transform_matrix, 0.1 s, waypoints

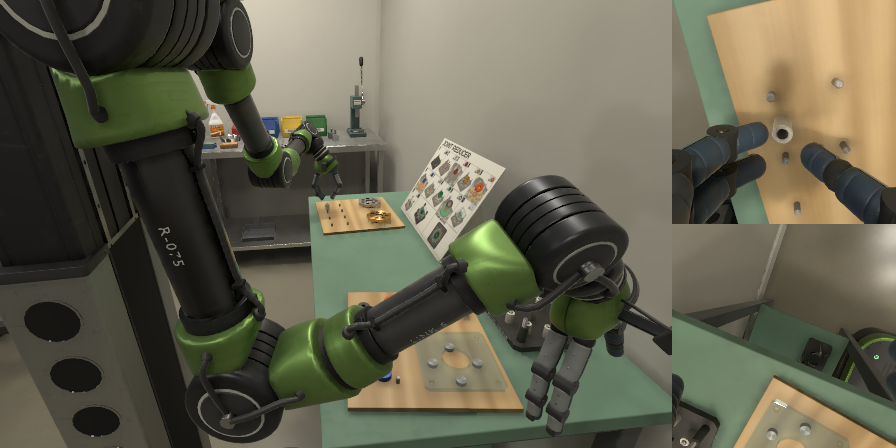R 514 -280 172, 17 -3 -98, -91 -38 -15, 126, tips 0 -75 146, 12 74 147, -12 74 147. L 343 720 70, 0 -1 -100, 95 -30 1, 21, tips 0 19 145, 12 -18 147, -12 -18 146. Base. Camera 191 -540 515, 13 90 -41, 99 -16 -3
right matrix: 0.368 -0.914 0.171 0.514 -0.926 -0.377 -0.026 -0.280 0.089 -0.149 -0.985 0.172; gripper: 0.126; thumb: 0.000 -0.075 0.146; index: 0.012 0.074 0.147; middle: -0.012 0.074 0.147
left matrix: 0.303 0.953 0.004 0.343 0.953 -0.303 -0.006 0.720 -0.004 0.006 -1.000 0.070; gripper: 0.021; thumb: 0.000 0.019 0.145; index: 0.012 -0.018 0.147; middle: -0.012 -0.018 0.146
base: 0.000 0.000 0.000

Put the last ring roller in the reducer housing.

right matrix: 0.381 -0.909 0.167 0.514 -0.920 -0.390 -0.024 -0.280 0.087 -0.145 -0.986 0.172
left matrix: 0.302 0.953 0.004 0.343 0.953 -0.302 0.000 0.720 0.001 0.004 -1.000 0.042; thumb: 0.000 0.020 0.145; index: 0.012 -0.019 0.147
